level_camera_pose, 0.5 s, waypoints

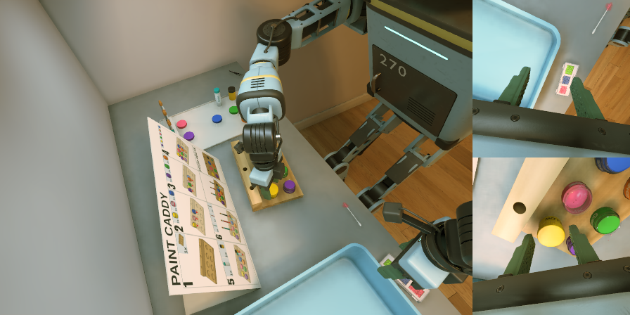R 51 629 350, 15 99 -7, 44 0 90, 51. L 266 513 117, -8 99 11, 80 -1 60, 60. Base. Camera 683, -7 80 59, 100 8 0
R513657337515599493544500590051 L567628279492599511580499560060 B500500500

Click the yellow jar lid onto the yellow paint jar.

R513658337515599492544501590031 L567628279493599512580499560060
